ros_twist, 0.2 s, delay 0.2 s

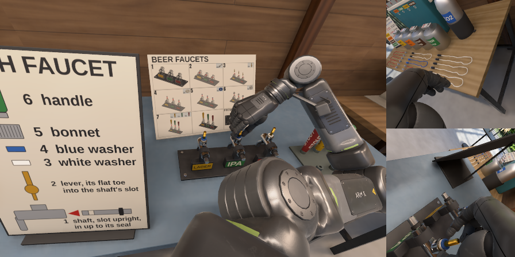R 123 -470 130, 19 -2 -98, 51 85 8, 12, tips 15 27 124, 15 66 125, 7 43 74, -10 41 65, -22 39 59. L 339 269 271, 0 0 -100, -100 0 0, 96, tips 15 12 123, 21 -106 124, 4 -106 125, -13 -107 122, -28 -104 102. Base. Head -59 39. Camera 81 -74 468, 34 -67 -67, -85 -51 8

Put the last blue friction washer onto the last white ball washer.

right_twist: {linear: {x: 0.004, y: 0.001, z: 0.116}, angular: {x: -0.03, y: -0.03, z: -0.04}}
right_gripper: {position: 0.012}
right_thumb: {thumb_x: 0.000, thumb_y: 0.000, thumb_z: 0.000}
right_index: {index_x: 0.000, index_y: 0.000, index_z: 0.000}
right_middle: {middle_x: 0.000, middle_y: 0.000, middle_z: 0.000}
right_ring: {ring_x: 0.000, ring_y: 0.000, ring_z: 0.000}
right_little: {little_x: 0.000, little_y: 0.000, little_z: 0.000}
left_twist: {linear: {x: 0.000, y: 0.000, z: 0.000}, angular: {x: 0.00, y: 0.00, z: 0.00}}
left_gripper: {position: 0.096}
left_thumb: {thumb_x: 0.000, thumb_y: 0.000, thumb_z: 0.000}
left_index: {index_x: 0.000, index_y: 0.000, index_z: 0.000}
left_middle: {middle_x: 0.000, middle_y: 0.000, middle_z: 0.000}
left_ring: {ring_x: 0.000, ring_y: 0.000, ring_z: 0.000}
left_little: {little_x: 0.000, little_y: 0.000, little_z: 0.000}
cmd_vel: {linear: {x: 0.000, y: 0.000}, angular: {z: 0.00}}
head: {pan: 0.00, tilt: 0.00}
